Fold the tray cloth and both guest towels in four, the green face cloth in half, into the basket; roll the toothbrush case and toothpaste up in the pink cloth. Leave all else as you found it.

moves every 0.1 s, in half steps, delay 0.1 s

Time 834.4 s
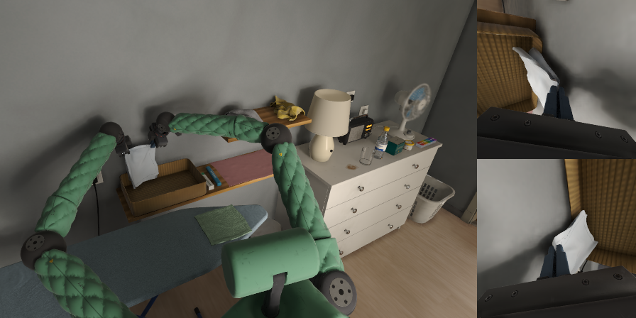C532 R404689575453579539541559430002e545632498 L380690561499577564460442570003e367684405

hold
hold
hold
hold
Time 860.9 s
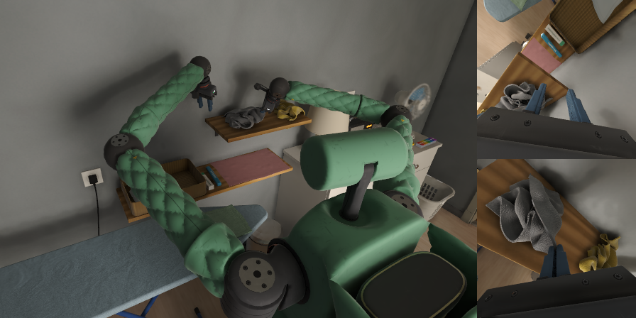C532 R538650606476577559522445580003e671624537 L470638576507594533411491546040e422621443

R496436492494484485500 L487488439501510493500
R494428488496482486500e465468505 L497494439502512491500
R493424489494482488500e463466504 L502496440503512490500
R494420488493482489500e463468504 L505500440503514490500
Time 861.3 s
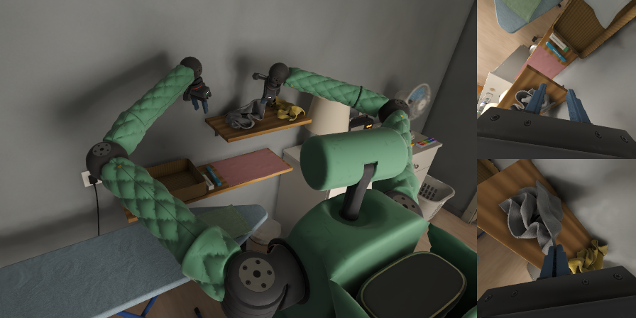C532 R537637605478581554506446584003e668618537 L468636564515593533415495552040e412623433

R494420488493480489500e461470504 L506502441503514490500
R496418489493480489500 L507500439503514490500
R494418488493482489500 L509502438503516490500
R493418487494482488500 L507500437505516491500
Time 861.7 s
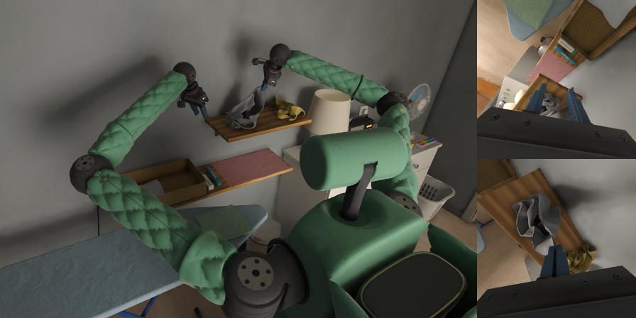C532 R536620604477586546490451587003e663610536 L469637551525591534420500560040e405629424

R494420485494480488500 L509502438505514491500e478528470
R499426479495482491500 L512502440504514488500
R507436472496484492500 L516504444506516489500
R514448460496486492500e483476496 L524506447509516489500
